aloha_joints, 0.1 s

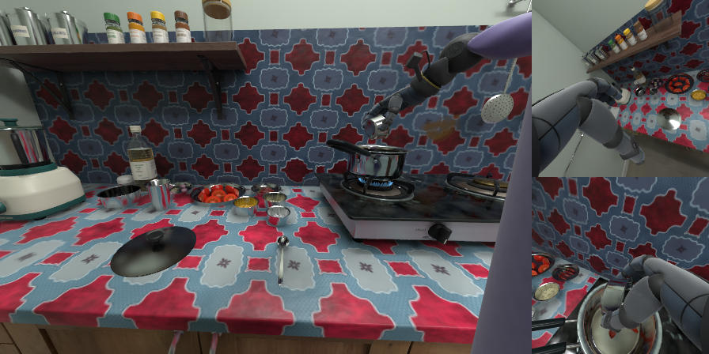R joints 62 113 -61 93 107 -41 34, 402 -661 280, 32 33 -89, 73 -69 1, 58, tips 17 2 106, 26 76 106, 7 76 106. L joints 156 -23 -89 16 101 -105 40, 440 -68 652, 5 0 -100, -100 0 -5, 83, tips 17 11 104, 26 -92 107, 7 -92 107. Torso joints 325. Camera 226 -66 291, 70 -65 -30, -68 -73 0
[2.718, -0.396, -1.546, 0.271, 1.757, -1.835, 0.696, 1.00, 0.017, 0.011, 0.104, 0.026, -0.092, 0.107, 0.007, -0.092, 0.107, 1.081, 1.965, -1.056, 1.629, 1.869, -0.718, 0.594, 0.70, 0.017, 0.002, 0.106, 0.026, 0.076, 0.106, 0.007, 0.076, 0.106, 0.325]

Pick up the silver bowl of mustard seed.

[2.718, -0.396, -1.546, 0.272, 1.757, -1.835, 0.696, 1.00, 0.017, 0.011, 0.104, 0.026, -0.092, 0.107, 0.007, -0.092, 0.107, 1.152, 1.983, -1.168, 1.634, 1.983, -0.609, 0.590, 0.51, 0.015, 0.020, 0.105, 0.026, 0.063, 0.104, 0.007, 0.069, 0.105, 0.325]
